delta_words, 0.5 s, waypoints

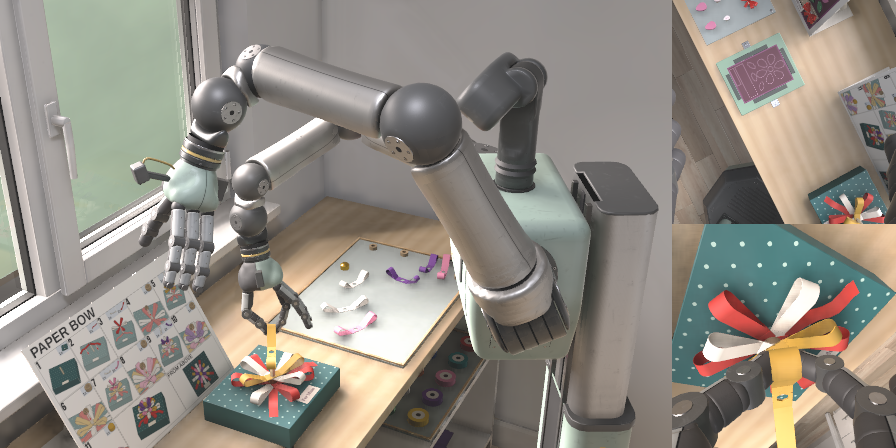R -142 1019 1552, 17 95 -26, 98 -15 12, 2, tips 0 -10 144, 23 78 145, 0 9 146, -23 78 145. L -250 617 1122, -37 90 -23, -52 1 85, 126, tips 0 76 145, 23 -74 147, 0 -74 147, -23 -74 147. Base. Camera 1167, 0 45 89, 100 1 0

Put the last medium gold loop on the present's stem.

R down 14 tipaway 0 close 2t500506497i500500500m500486493r500500500 L right 0 B500500500
